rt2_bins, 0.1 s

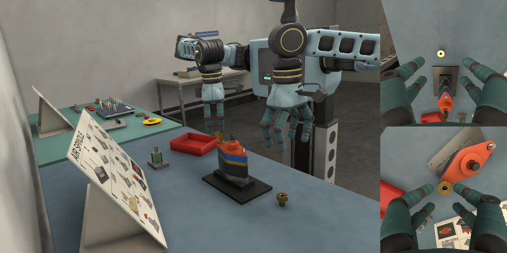R 476 10 1040, 0 0 -100, 73 68 0, 30, tips 18 -23 131, 19 23 131, -19 23 131, -19 -24 131. L 494 267 1056, 0 0 -100, 99 -13 0, 59, tips 18 38 131, 19 -38 131, -19 -38 131, -19 38 131. Base. Camera 1025 597 1297, -58 -76 -30, -77 63 -11

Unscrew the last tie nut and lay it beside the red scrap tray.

0 127 126 126 128 128 98 186 128 128 128 128 128 128 128 128 128 128 128 128 128 128 128 128 128 128 120 128 128 128 128 128 128 128 128 128 128 128 128 128 128 128
